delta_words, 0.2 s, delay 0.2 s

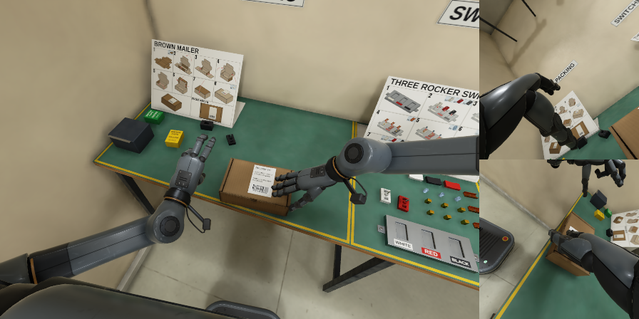R 203 578 301, 18 98 -8, -93 20 31, 45, tips 71 87 86, 33 144 96, 6 152 103, -22 148 93. L -99 503 397, 18 50 84, -20 86 -47, 96, tips 17 13 122, 29 -106 124, 6 -107 125, -13 -40 66. Base. Head 10 52. Camera 1514, 0 79 62, 100 0 0

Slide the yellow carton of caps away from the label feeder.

R right 96 up 20 near 23 tipaway 5 cw 1 tipleft 14 open 2t500501500i501502496m500504495r500500500 L right 1 near 1 tipaway 0t500500500i500499500m500500500r500500500 B500500499
